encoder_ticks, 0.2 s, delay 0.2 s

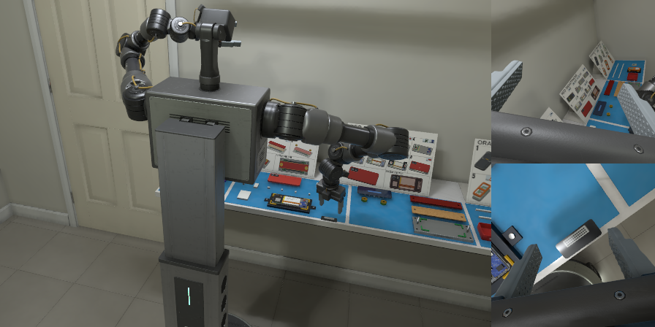R joints 62 64 -103 118 -53 -42 -23, 384 -414 63, 24 -10 -96, -41 -91 -1, 77. L joints 104 35 -38 137 -64 -14 -62, 406 28 735, 46 -88 -7, -82 -39 -42, 110. Torso joints 862. Base. Camera -1124 -441 1033, 85 23 -47, 28 -96 3
2753,2782,878,3386,1449,1575,1787,77,3231,2441,1613,3608,1315,1891,1340,110,862,0,0,2048

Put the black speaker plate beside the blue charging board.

2705,2841,853,3403,1659,1556,1423,77,3229,2441,1613,3609,1316,1890,1339,110,863,0,0,2048
